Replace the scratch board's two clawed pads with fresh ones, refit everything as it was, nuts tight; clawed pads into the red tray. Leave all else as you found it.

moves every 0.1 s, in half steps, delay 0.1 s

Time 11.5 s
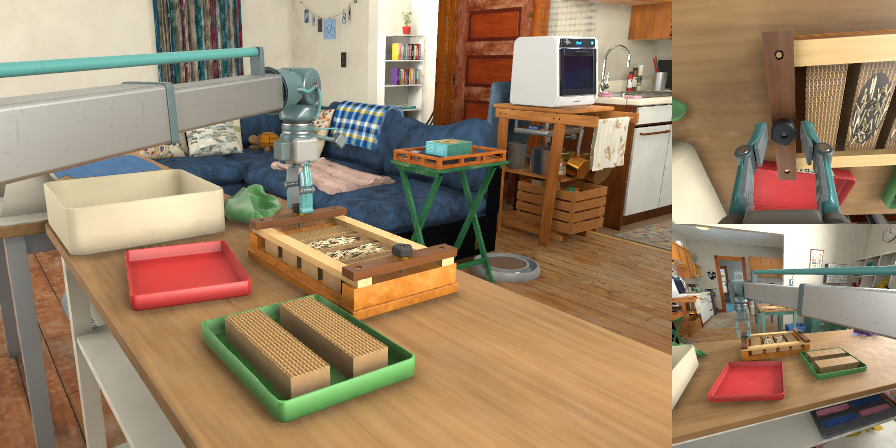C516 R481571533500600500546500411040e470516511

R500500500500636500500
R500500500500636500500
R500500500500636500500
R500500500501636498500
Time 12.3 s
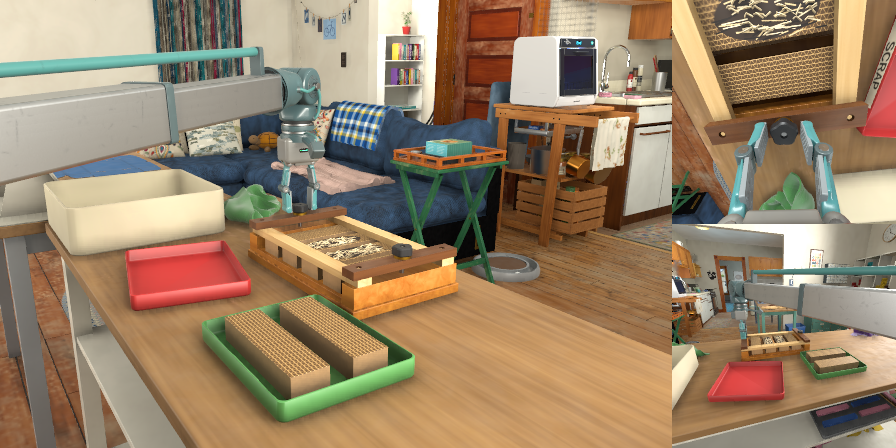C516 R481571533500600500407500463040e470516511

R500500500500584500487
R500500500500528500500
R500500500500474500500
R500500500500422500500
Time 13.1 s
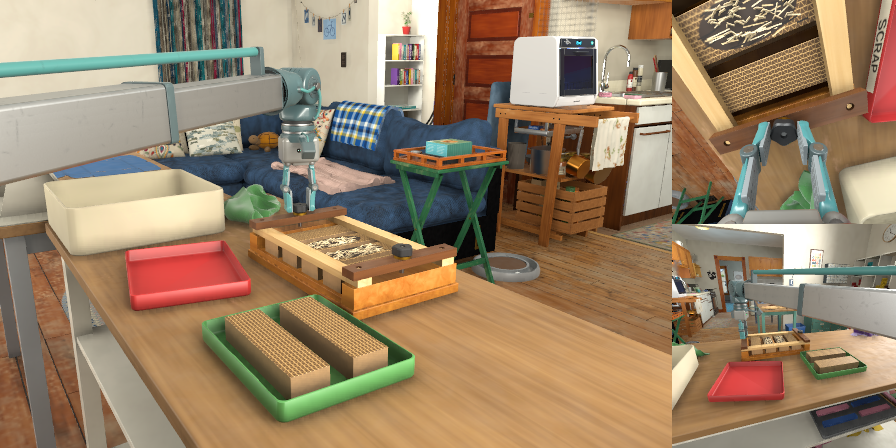C516 R481571533500600500408500461032e470516511

R500500500500362500504
R500500500500362500500
R500500500500362500500
R500500500500362500500
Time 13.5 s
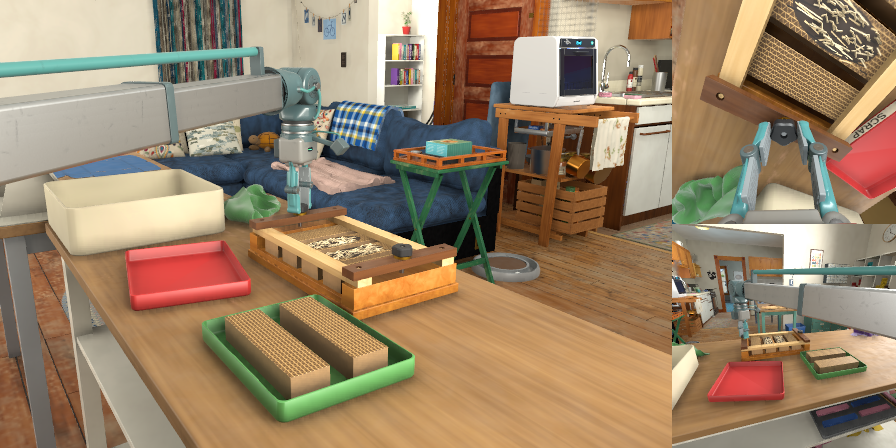C516 R481571533500600500468500405031e470516511

R500500500500364500500
R500500500500364500500
R500500500500362500500
R500500500500362500500
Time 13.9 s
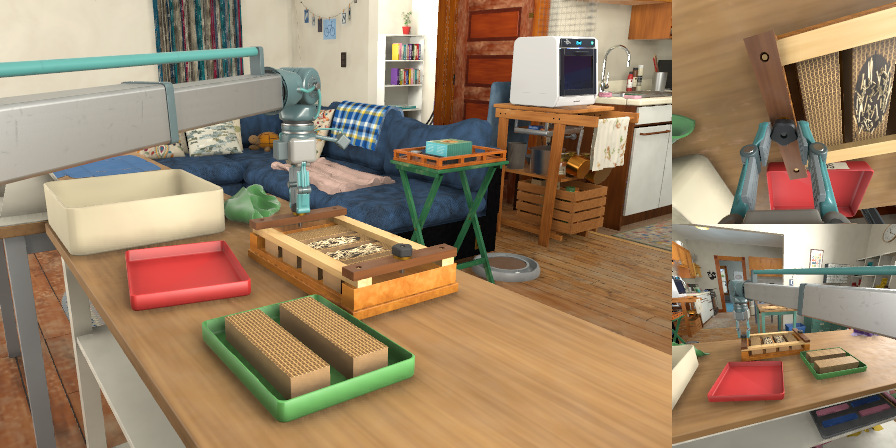C516 R481571533500600500548500412031e470516511

R500500500500362500500
R500500500500362500500
R500500500500362500500
R500500500500362500500
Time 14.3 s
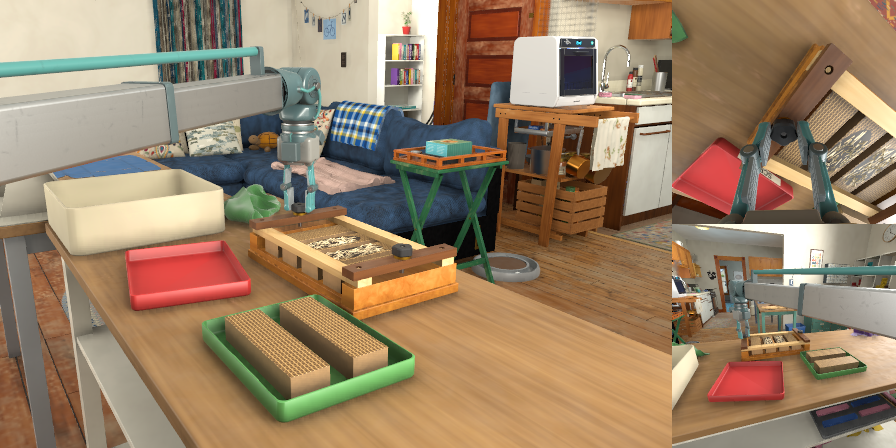C516 R481571533500600500597500477031e470516511

R500500500500362500500
R500500500500362500500
R500500500500364500500
R500500500500364500500
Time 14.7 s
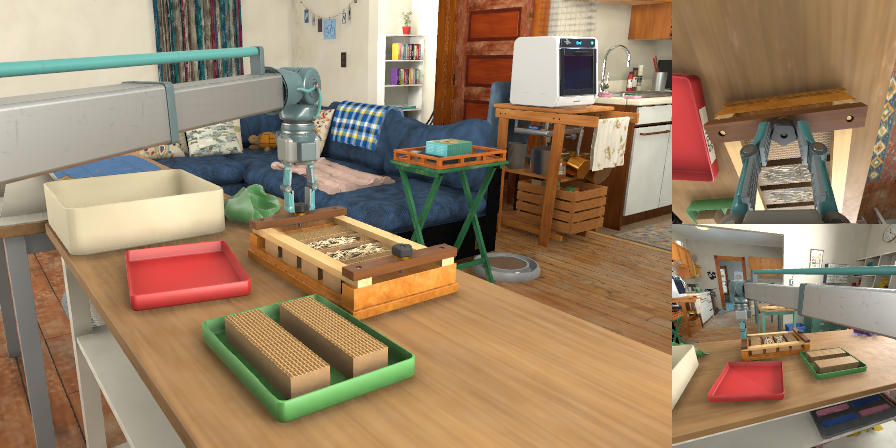C516 R481571533500600500576500565031e470516511

R500500500500362500500
R500500500500362500500
R500500500500362500500
R500500500500362500500
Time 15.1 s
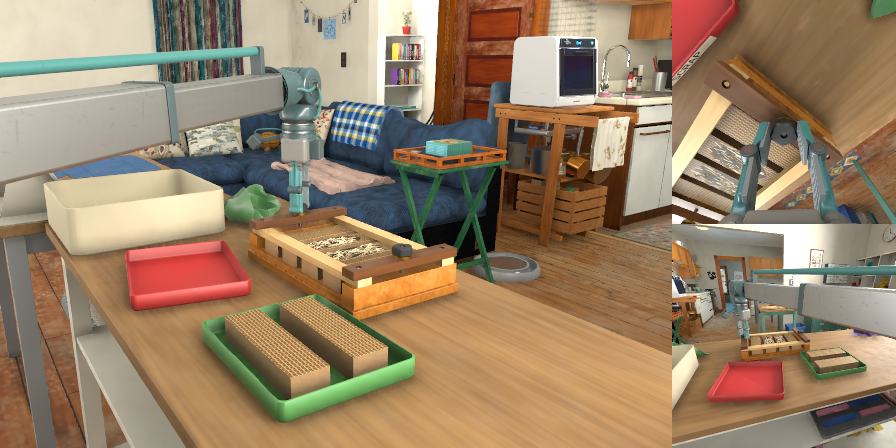C516 R481571533500600500513500599031e470516511

R500500500500366500500
R500500500500386500500
R500500500500412500500
R500500500500448500500
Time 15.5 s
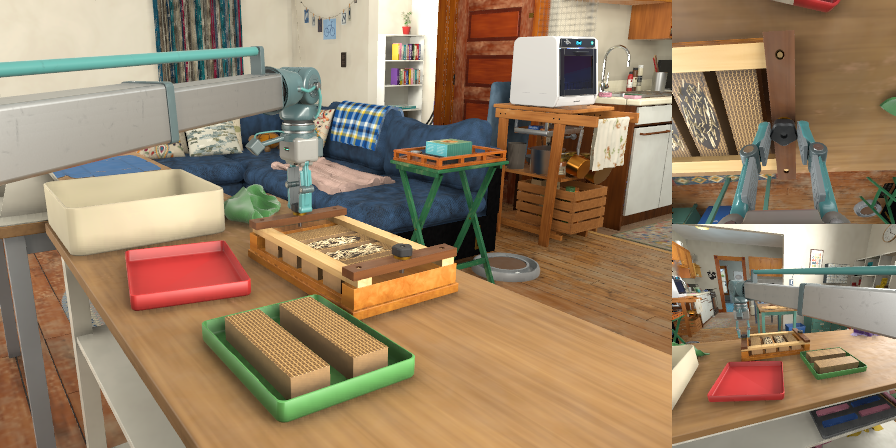C516 R481571533500600500438500579031e470516511

R500500500500476500500
hold
R500500500500498500500
hold
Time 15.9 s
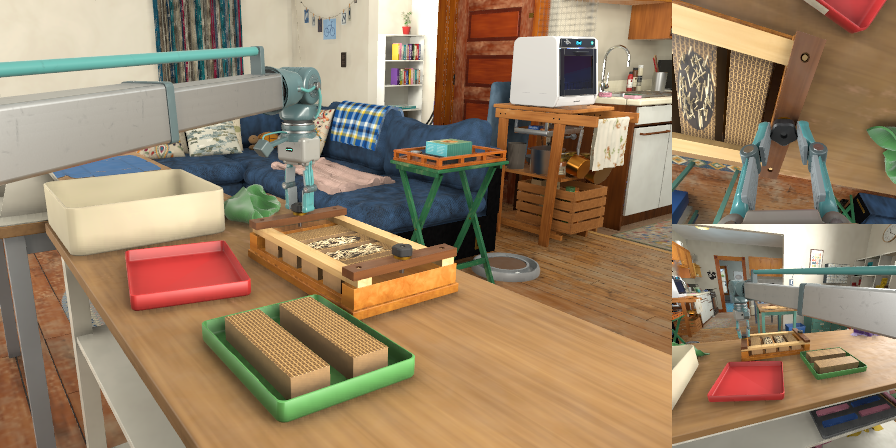C516 R481571533500600500422500562031e470516511

hold
R500500500500502500510
R500500500500508500508
R500500500500526500500
R500500500500552500500
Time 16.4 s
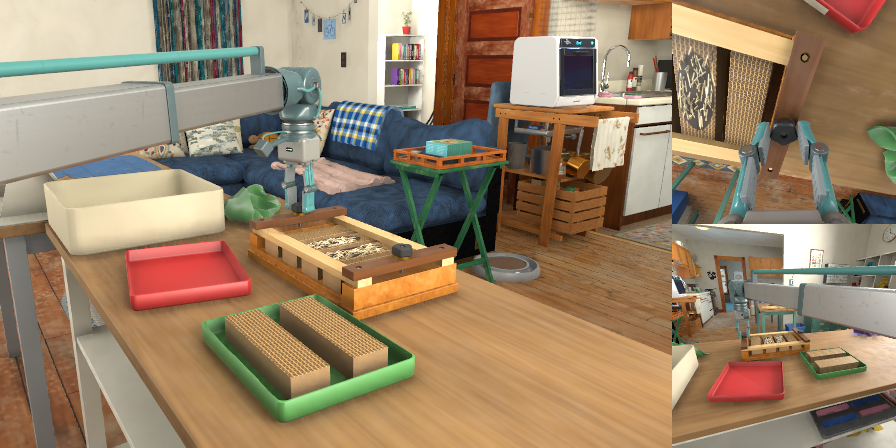C516 R481571533500600500422500563038e470516511

R500500500500586500500
R500500500500612500500
R500500500500628500500
R500500500500634500500
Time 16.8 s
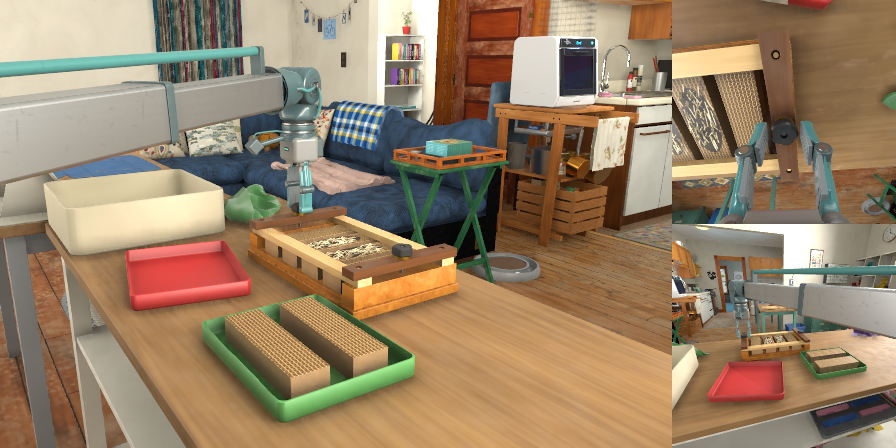C516 R481571533500600500457500590040e470516511

R500500500500636500500
R500500500500638500500
R500500500500638500500
R500500500500638500500
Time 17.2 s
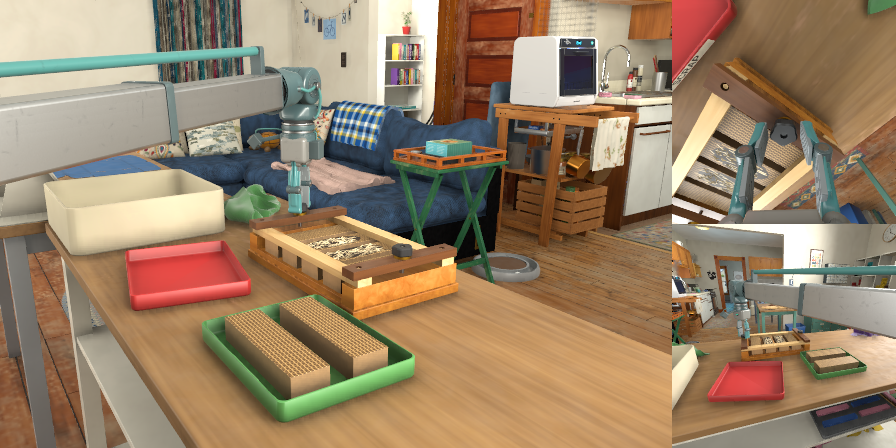C516 R481571533500600500537500593040e470516511

R500500500500636500500
R500500500500636500500
R500500500500636500500
R500500500500638500500
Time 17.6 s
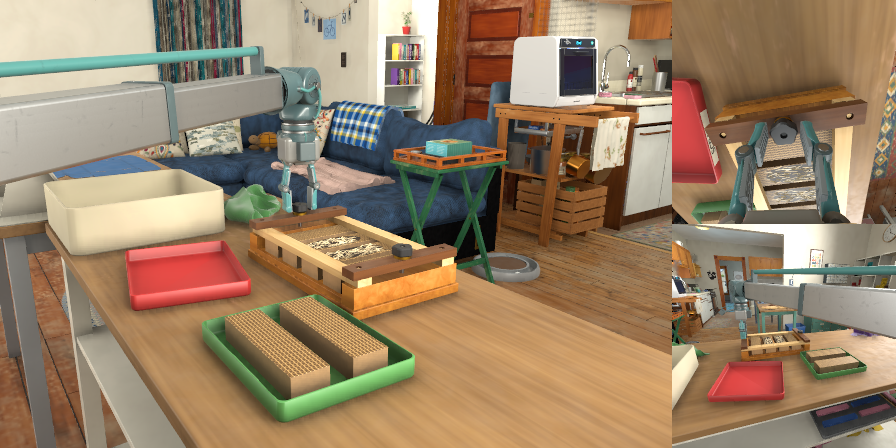C516 R481571533500600500594500535040e470516511

R500500500500638500500
R500500500500636500500
R500500500500636500500
R500500500500636500500
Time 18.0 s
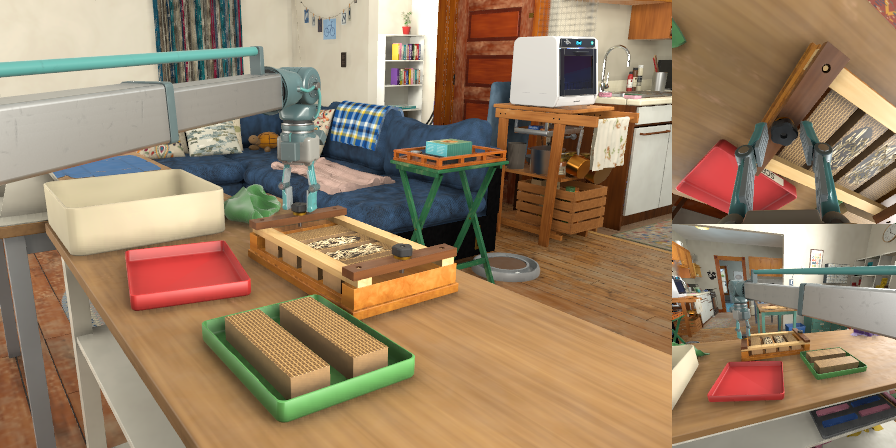C516 R481571533500600500589500454040e470516511

R500500500500638500500
R500500500500638500500
R500500500500638500500
R500500500500636500500
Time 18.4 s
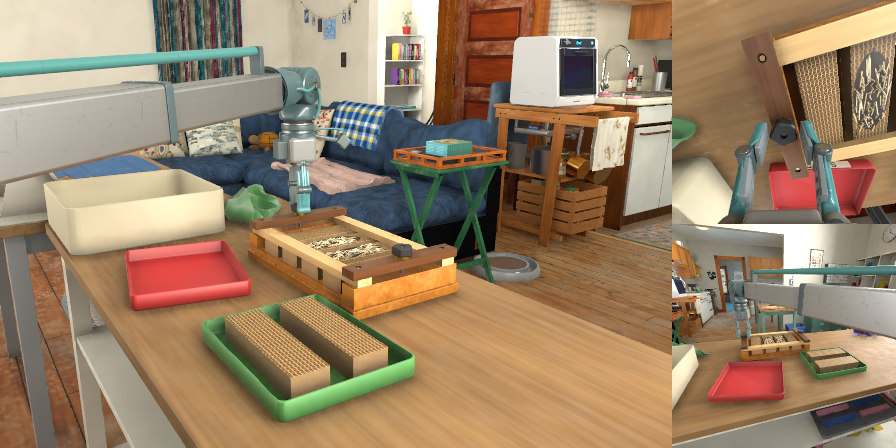C516 R481571533500600500526500403040e470516511

R500500500500636500500
R500500500500636500500
R500500500500638500500
R500500500500638500500
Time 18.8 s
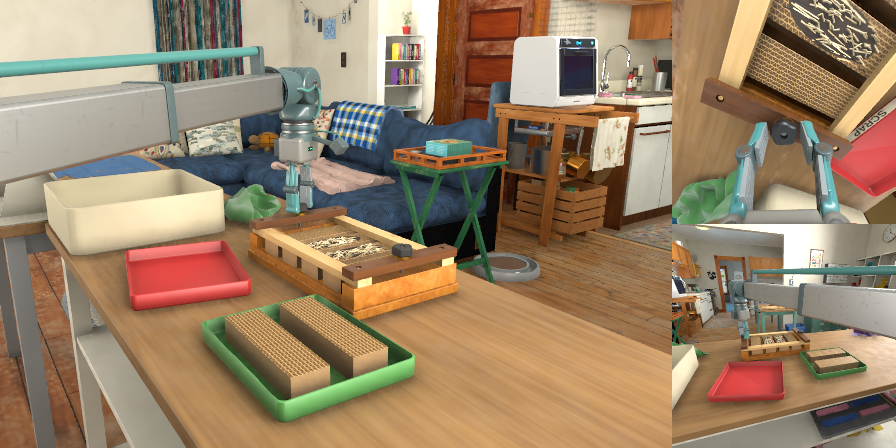C516 R481571533500600500446500416040e470516511

R500500500500636500500
R500500500500632500500
R500500500501614498500
R500500500501584498488
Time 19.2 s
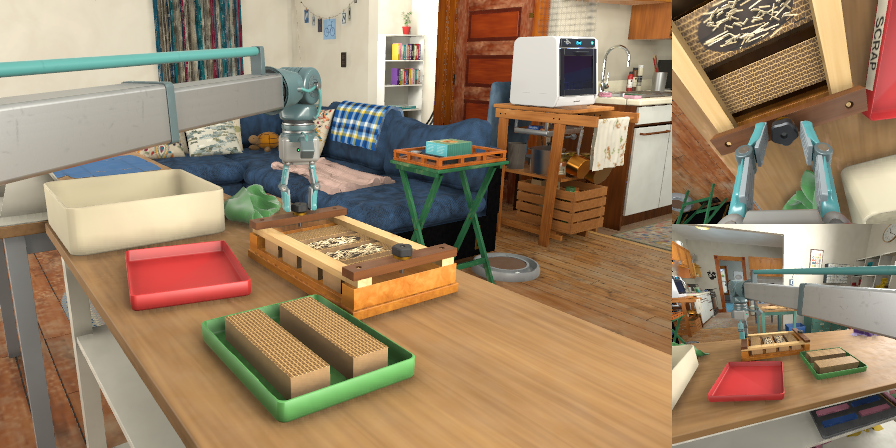C516 R481571533500600500402500482040e470516511

R500500500500530500500
R500500500500476500500
R500500500500422500500
R500500500500388500500
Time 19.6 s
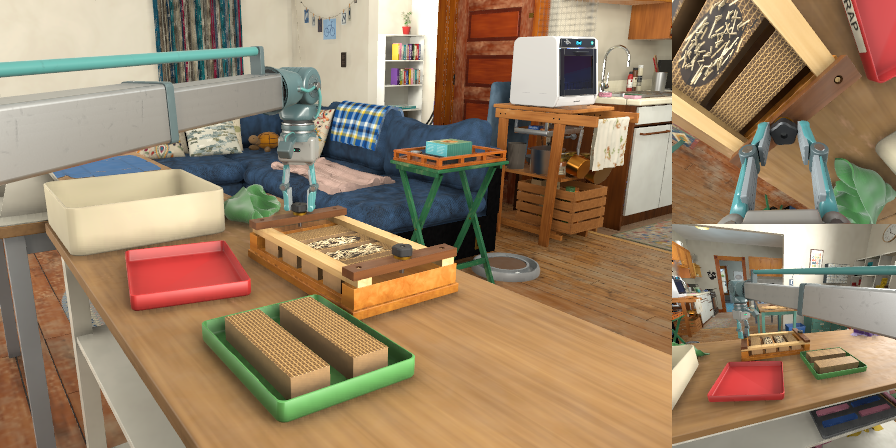C516 R481571533500600500401500511032e470516511

R500500500500370500500
R500500500500364500493
R500500500500362500504
R500500500500362500500
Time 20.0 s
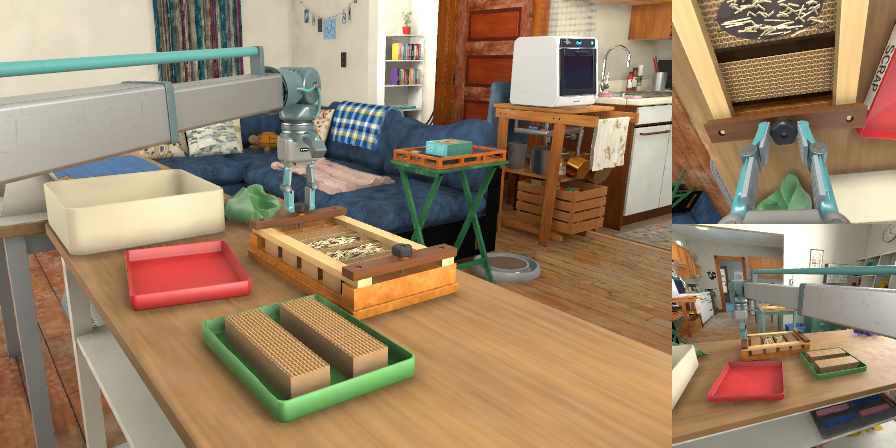C516 R481571533500600500418500442032e470516511

R500500500500362500500
R500500500500362500500
R500500500500362500500
R500500500500362500500
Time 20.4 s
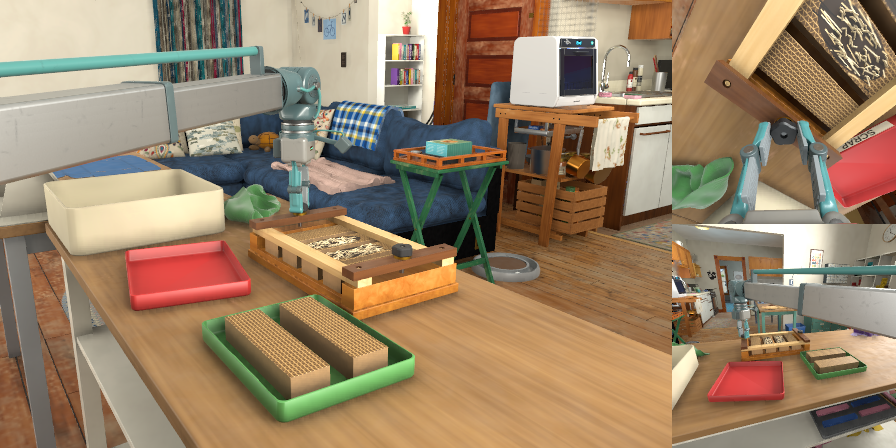C516 R481571533500600500488500401031e470516511

R500500500500362500500
R500500500500364500500
R500500500500364500500
R500500500500362500500
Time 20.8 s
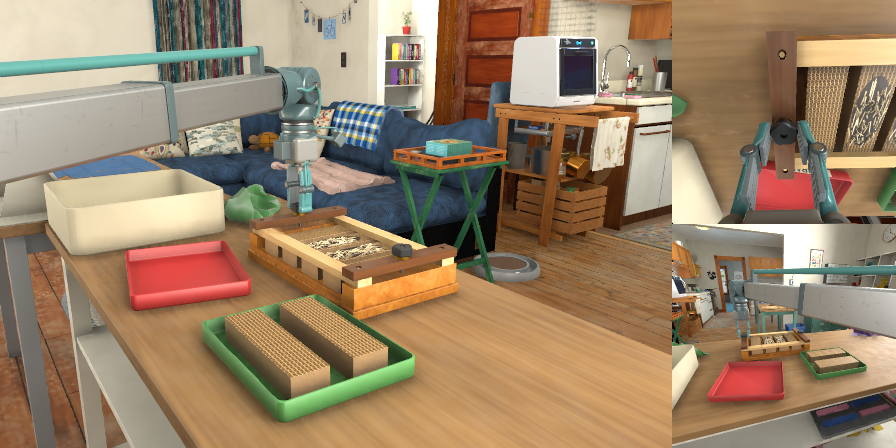C516 R481571533500600500566500425031e470516511

R500500500500362500500
R500500500500362500500
R500500500500362500500
R500500500500362500500
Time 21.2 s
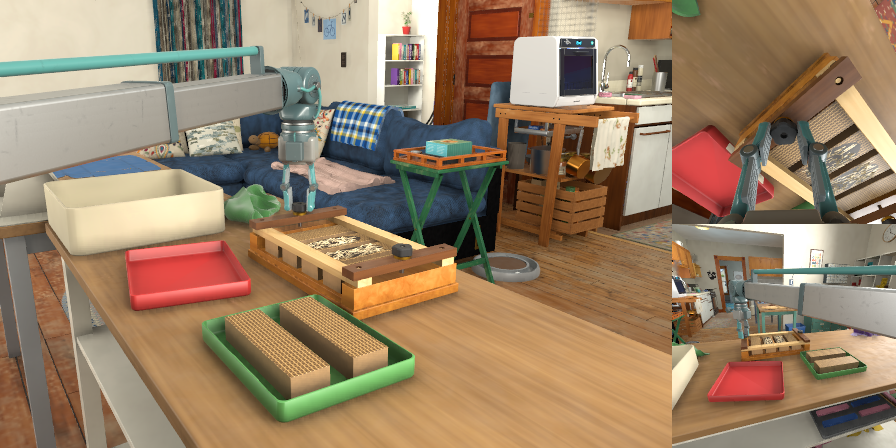C516 R481571533500600500600500498031e470515511

R500500500500362500500
R500500500500364500500
R500500500500364500500
R500500500500362500500
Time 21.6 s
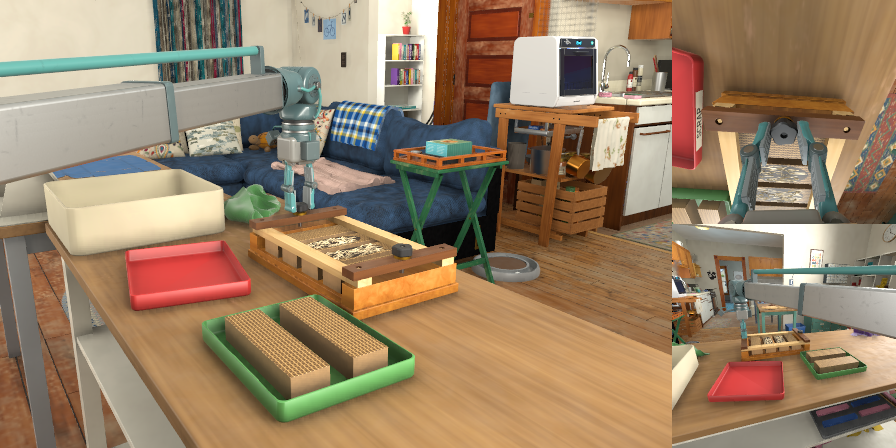C516 R481571533500600500569500573031e470515511

R500500500500362500500
R500500500500362500500
R500500500500362500500
R500500500500366500500
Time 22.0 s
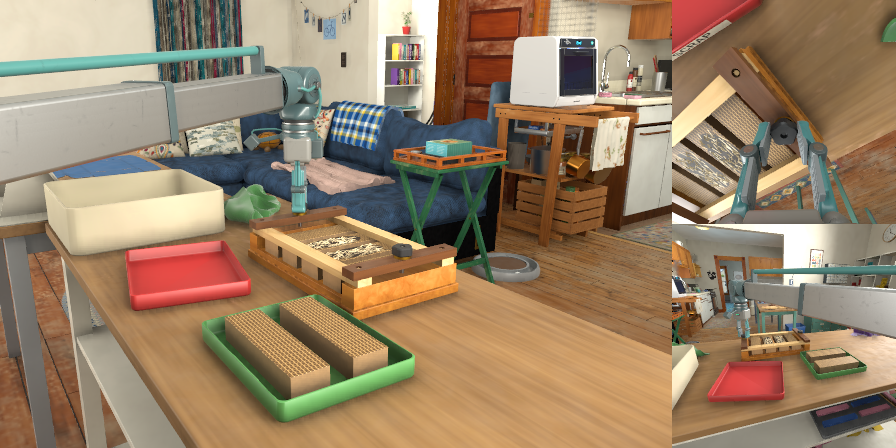C516 R481571533500600500492500600031e470515511

R500500500500386500500
R500500500500412500500
R500500500500448500500
R500500500500474500500
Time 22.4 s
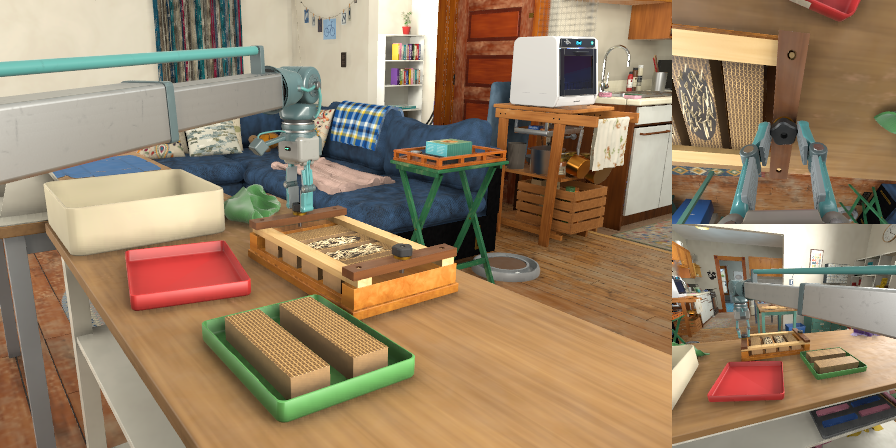C516 R481571533500600500429500570031e470515511

hold
hold
hold
R500500500500504500510
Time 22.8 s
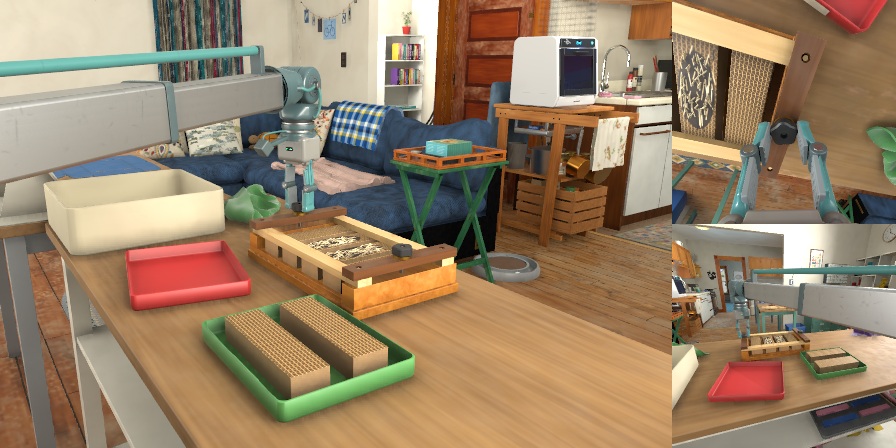C516 R481571533500600500421500562031e470515511

R500500500500508500508
R500500500500528500500
R500500500500550500500
R500500500500582500500
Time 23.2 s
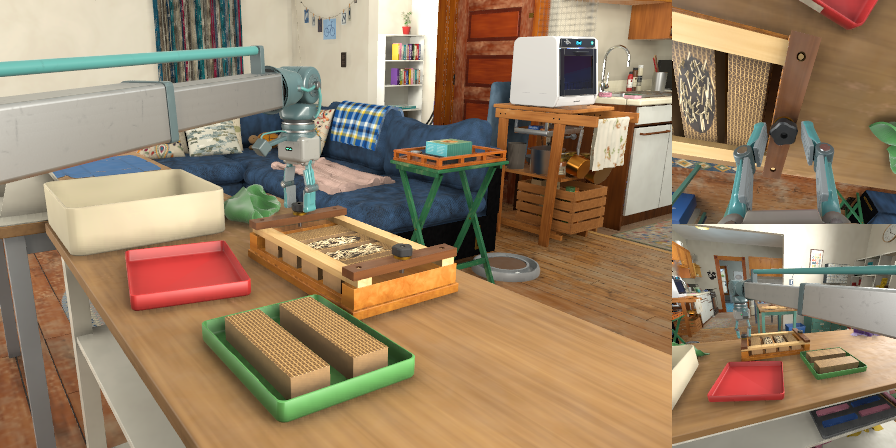C516 R481571533500600500428500569040e470515511

R500500500500604500500
R500500500500618500500
R500500500500624500500
R500500500500626500500
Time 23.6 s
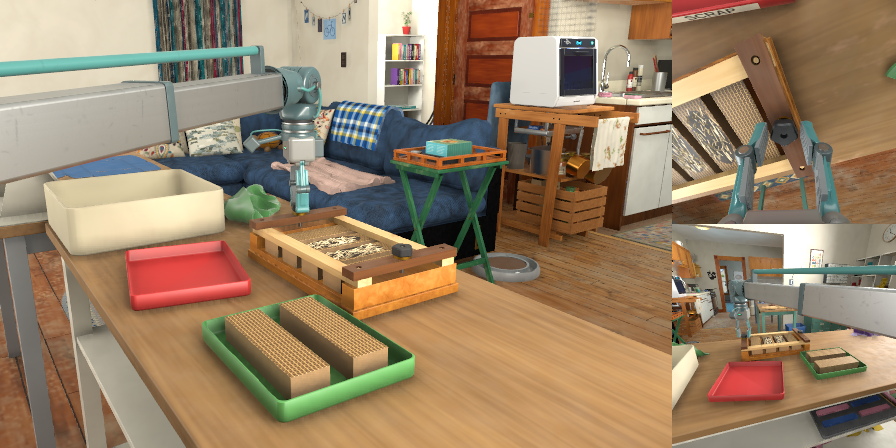C516 R481571533500600500481500598040e470515511

R500500500500626500500
R500500500500624500500
R500500500500624500500
R500500500500624500500
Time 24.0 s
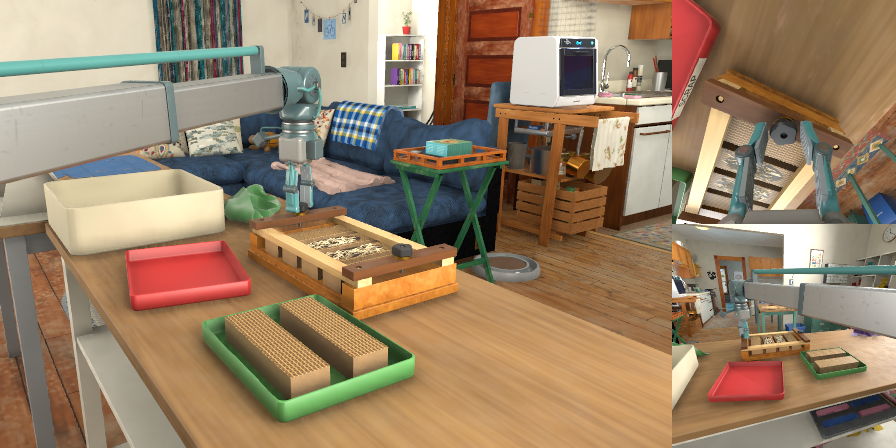C516 R481571533500600500554500584040e470515511

R500500500500626500500
R500500500500626500500
R500500500500622500500
R500500500500606500500
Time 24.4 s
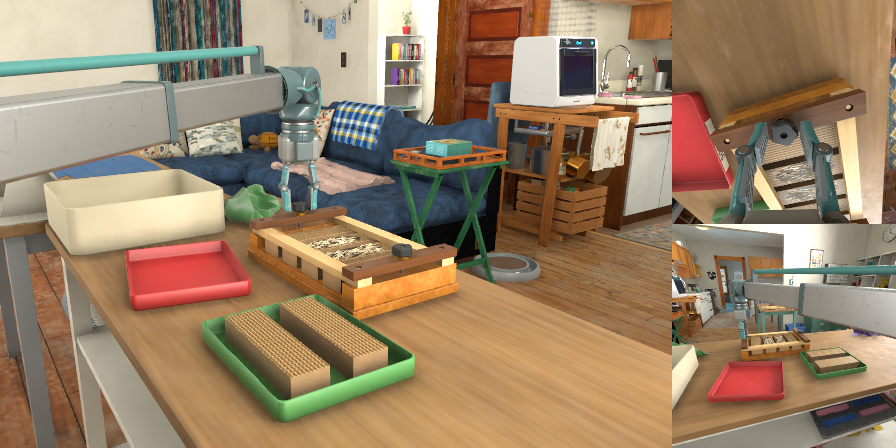C516 R481571533500600500597500523040e470515511

R500500500500580500488
R500500500500528500500
R500500500500476500500
R500500500500426500500
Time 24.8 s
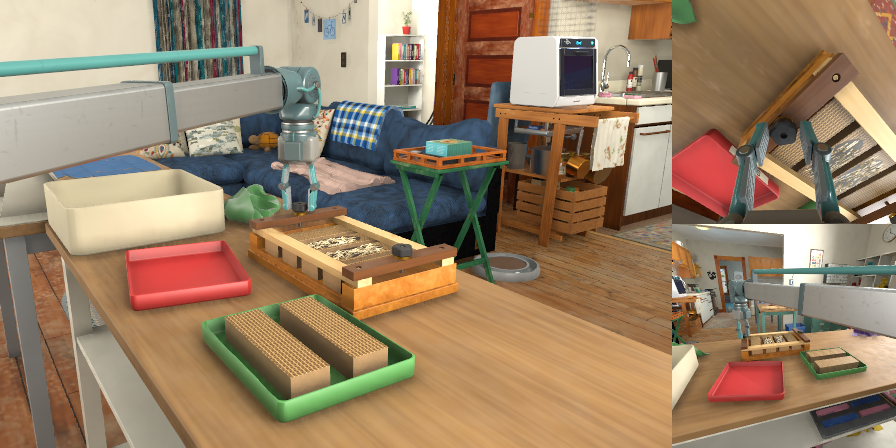C516 R481571533500600500599500484034e470515511

R500500500500396500500
R500500500500380500494
R500500500500374500494
R500500500500374500500
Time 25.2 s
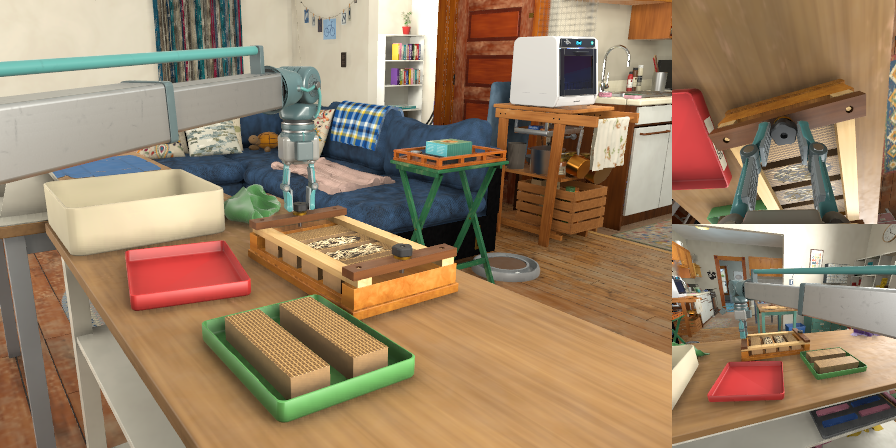C516 R481571533500600500590500543031e470515511

R500500500500374500500
R500500500500374500500
R500500500500374500500
R500498500500374500500
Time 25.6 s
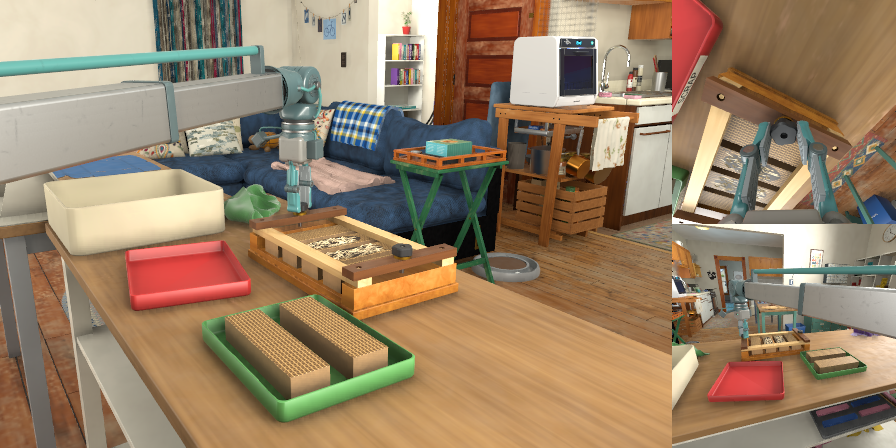C516 R481571533500600500535500594031e470515511

R500498500500374500500
R500496500500372500500
R500496500500376500500
R500498500500392500500
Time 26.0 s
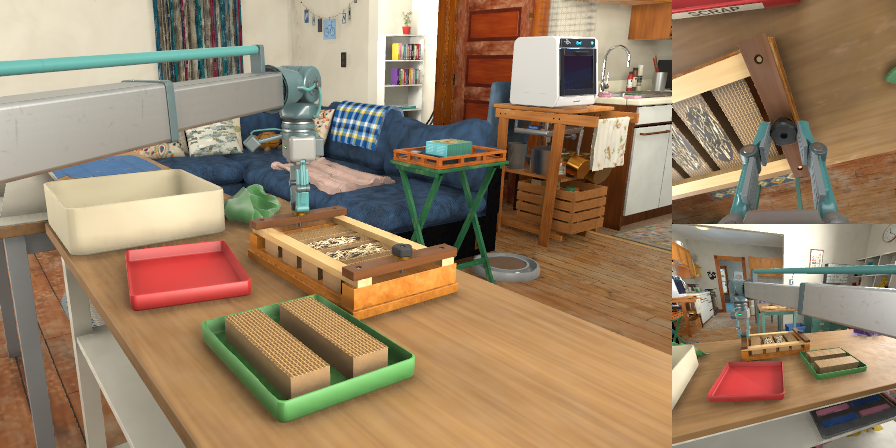C516 R481570533500600500459500591031e470515511

R500498500500416500500
R500500500500448500500
hold
R500500500
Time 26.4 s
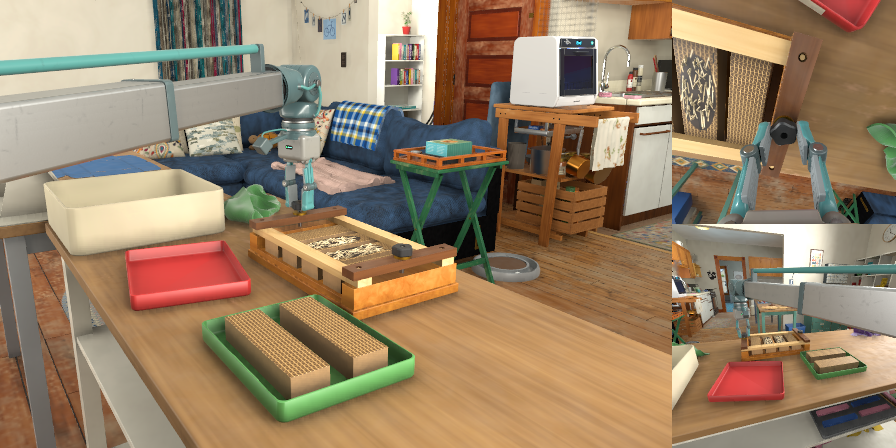C516 R481570533500600500422500562031e470515511

hold
hold
R499482497500502500500
R497466494500508500500
R488462475500526500500
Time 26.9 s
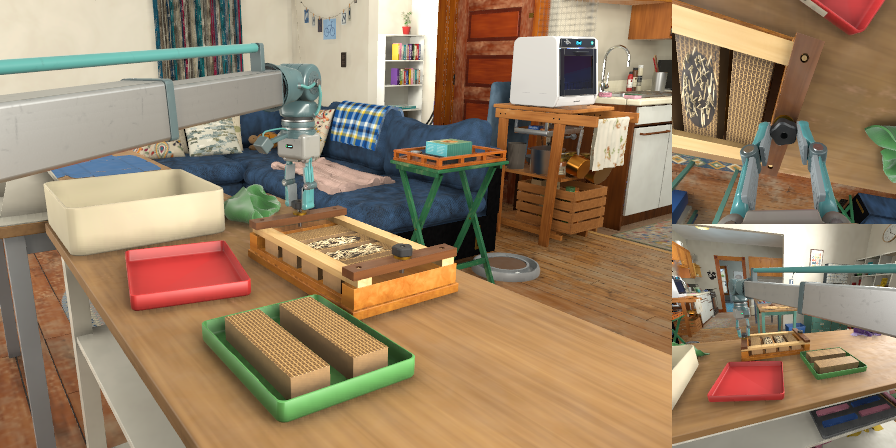C516 R481569533500600500422500562031e470514511

R479472455500546500500
R470488434500566500500
R464496419500580500500
R459504412500588500500
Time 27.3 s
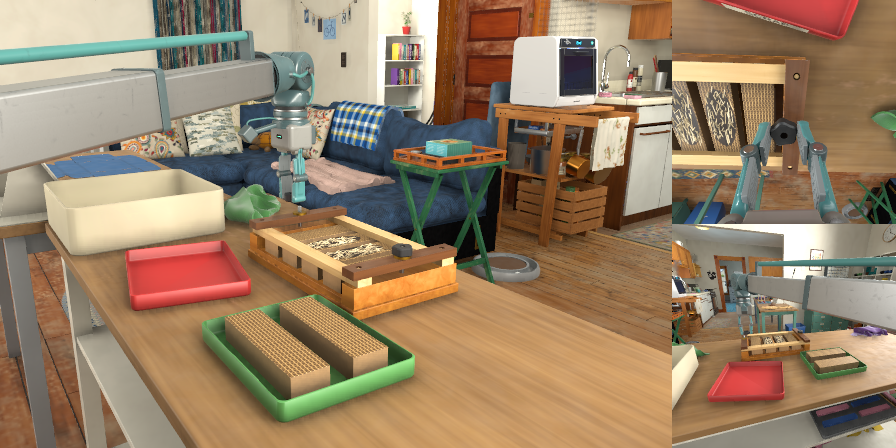C516 R477564525500600500443500582031e467509504

R458510409500590500500
R460514410500590500500
R459516412498590499500
R459518412498590499500
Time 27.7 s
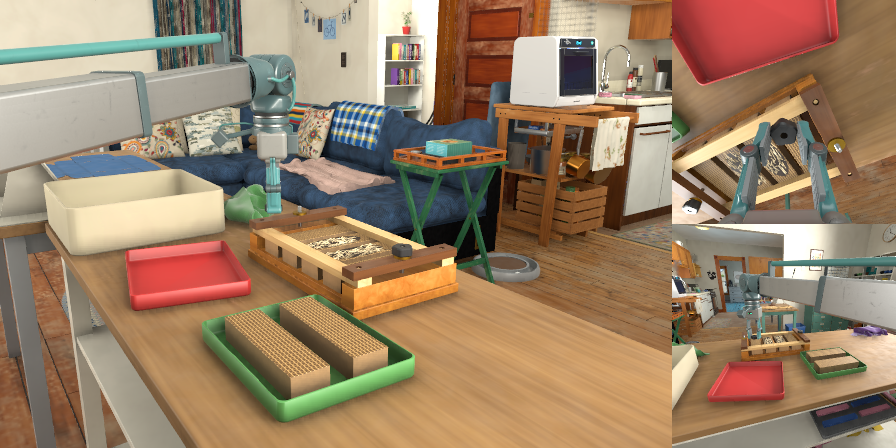C516 R470566509500600501494499600031e460511488

R459520412500590500500
R459520412500592500500
R461522413499592502500
R459524412499590502500
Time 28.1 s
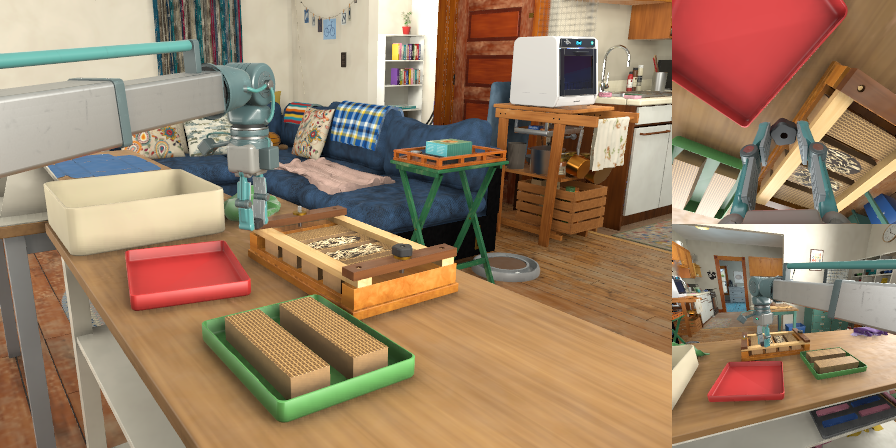C516 R463569493500600500548499588031e453514473

R459526412499590502500
R460526410500590500500
R459526412500590500500
R461528413500590500500
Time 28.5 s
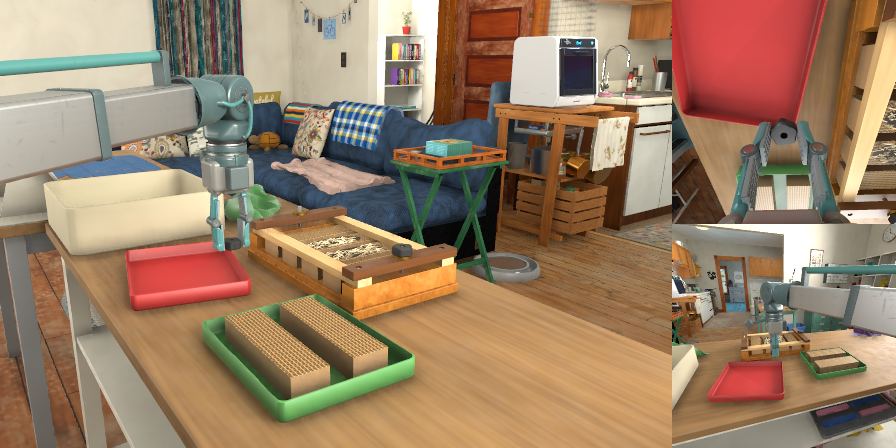C516 R456574478500600500587500550031e446518457

R461528413500590500500
R461532413500590500500
R459534412500588500500
R460538414499586502500
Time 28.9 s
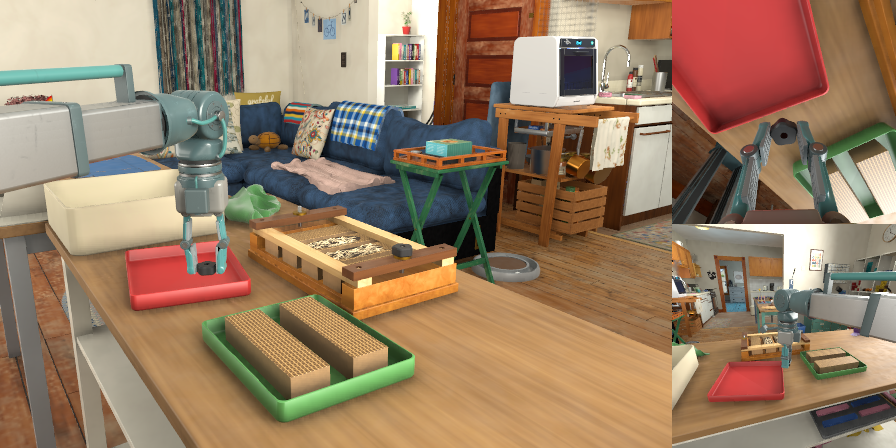C516 R449579462500600501600500497031e438522442

R463538418499584502500
R469542431499572502500
R475544445498556499500
R486542467498532499500
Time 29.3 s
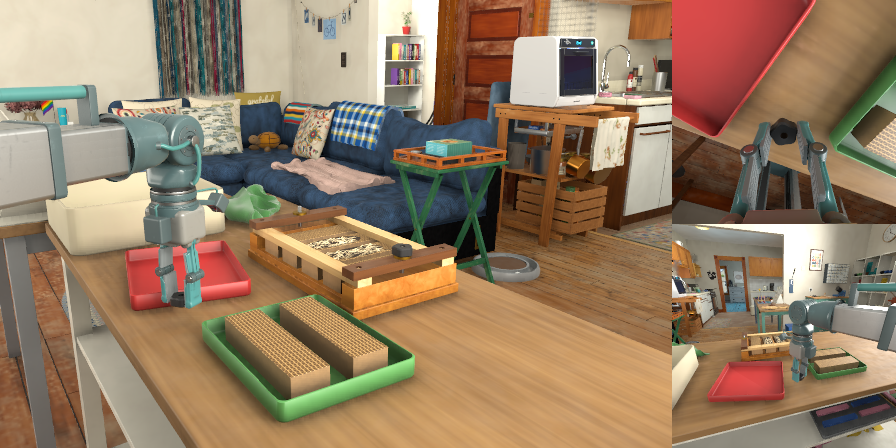C516 R442586448500600500587500451031e432528427

R493538487500516500500
R499526497
R500512500
hold
